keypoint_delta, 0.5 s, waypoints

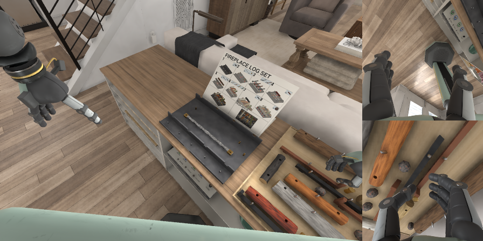R 629 629 208, 0 100 2, 14 -2 99, 26, tips 0 -23 145, 23 21 147, 0 21 147, -23 21 147. L -315 349 275, 0 100 0, 100 0 -8, 126, tips 0 76 145, 23 -74 147, 0 -74 147, -23 -74 147. Base. Camera 732, 0 80 61, 100 0 0

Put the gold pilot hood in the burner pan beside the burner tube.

R586511457482500503519501489t500500500i500499500m500499500r500500500 L500500500
